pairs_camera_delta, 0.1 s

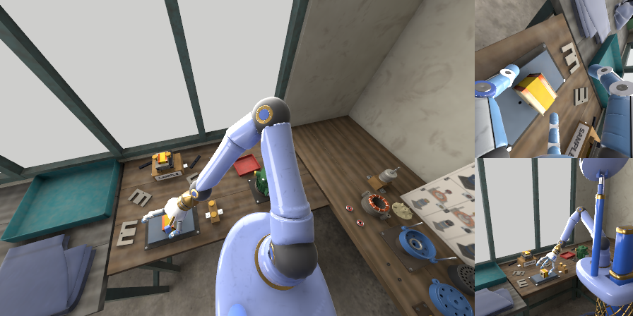R -300 252 646, -70 57 42, -57 -81 15, 120, tips 0 -68 146, 59 34 147, -59 34 147. Base. Camera 755, 0 -61 -79

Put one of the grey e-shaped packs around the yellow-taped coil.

position x=-5 y=-21 z=-19 rotation rx=+4.0 ry=-1.2 rz=-2.0 grip=+8 thumb thumb_x=+0 thumb_y=-4 thumb_z=+0 index index_x=+4 index_y=+2 index_z=+0 middle middle_x=-3 middle_y=+2 middle_z=+0
